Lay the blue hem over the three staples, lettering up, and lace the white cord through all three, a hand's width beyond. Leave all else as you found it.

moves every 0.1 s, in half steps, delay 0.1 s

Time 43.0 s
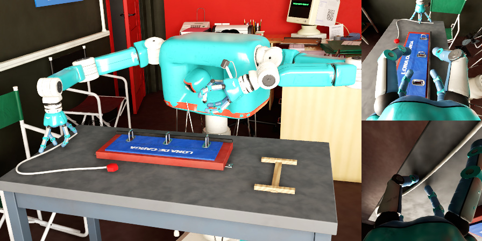C520 R380643589499600499591501459021t500483623i596500608m500517623r406500611e397590659 L518599564410539517486435575060t500537623i536500623m500464623r464500623e638579556

hold
Rm500501501
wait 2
R501508502
R501502502m500502501
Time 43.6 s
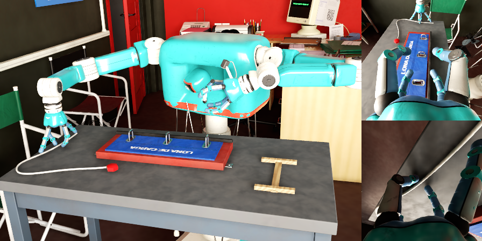C520 R380643589499600500591501459021t500483623i596500608m500517623r406500611e397590659 L517599564410539517486435575060t500537623i536500623m500464623r464500623e638579556

Rt500498501
Rt500503501m500497501r497500497
Rt500504500m500496500
R501502502t500505500m500495500
Rt500506500m500494500
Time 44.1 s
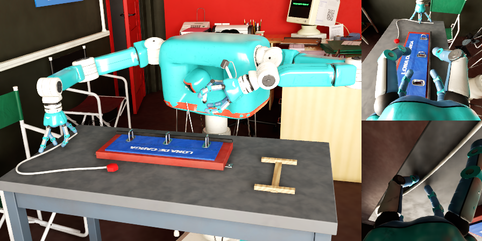C520 R380643589499600500591500459017t500485623i596500608m500515623r407500611e397590659 L517599564410539517486435575060t500537623i536500623m500464623r464500623e638579556

R501502502t500505500m500495500
Rt500502500m500498500r497500497
Rt500507496i498500502m500489494r498500498
Rt500513492i496500503m500481488r501500501
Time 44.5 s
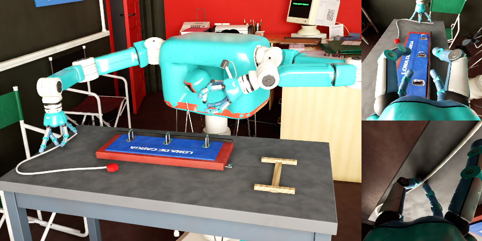C520 R380643588500600500591500459007t500490623i596500608m500511623r407500611e397590659 L517599564410539517486435575060t500537623i536500623m500464623r464500623e638579556

Rt500516490i495500504m500477484r503500503
Ri495500504m500480486r505500504
Rt500513492i495500504r505500504
Ri495500504r505500503
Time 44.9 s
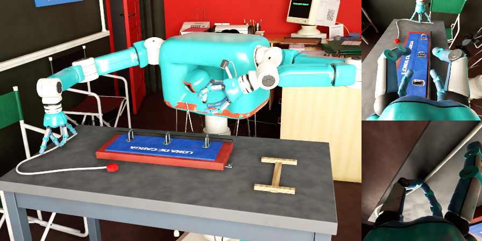C520 R380643589500600500591500459000t500494621i591500612m500507621r411500614e397590659 L517599564410539517486435575060t500537623i536500623m500464623r464500623e638579556

Ri494500504
R501496502t500511493i494500504m500483489r502500501
R501480502t500508495i494500504m500487492r505500503
R501462502t500506496i494500503m500490494r506500503
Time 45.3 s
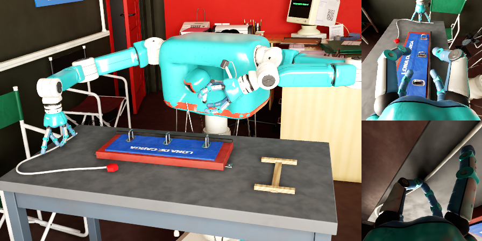C520 R380643589500600500591500459000t500493621i585500617m500507621r415500617e397590659 L517599564410539517486435575060t500537623i536500623m500464623r464500623e638579556

R502448503500506500500t500504498i494500503m500492496
R508446507500516500500i495500503m500494497r504500502
R520454509500540500500t500503499i496500502m500495498r503500501
R531468516500562500500t500503499i499500500m500496498r501500500e491488517
